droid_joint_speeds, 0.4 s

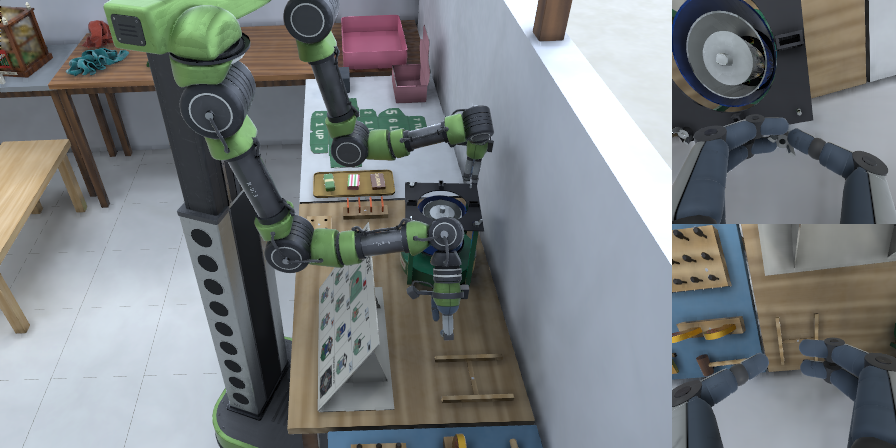R joints -15 10 95 -40 -97 -104, 536 -169 262, 0 0 -100, -37 93 0, 30, tips 0 -24 129, 12 23 131, -12 23 131. L joints 12 8 103 -40 -98 -112, 491 383 291, -1 0 -100, -1 100 0, 4, tips 0 12 128, 12 -5 129, -12 -14 131. Torso joints 837. Base. Camera 663 -1054 1327, -30 70 -65, 93 36 -4

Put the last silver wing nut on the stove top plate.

[0.00, 0.00, 0.00, 0.00, 0.00, 0.00, 0.76, 0.000, 0.000, 0.000, 0.000, 0.000, 0.000, 0.000, 0.000, 0.000, 0.02, -0.03, -0.09, 0.01, 0.10, 0.06, 1.00, 0.000, 0.000, 0.000, 0.000, 0.000, 0.000, 0.000, 0.000, 0.000, 0.000, 0.000, 0.000, 0.000]
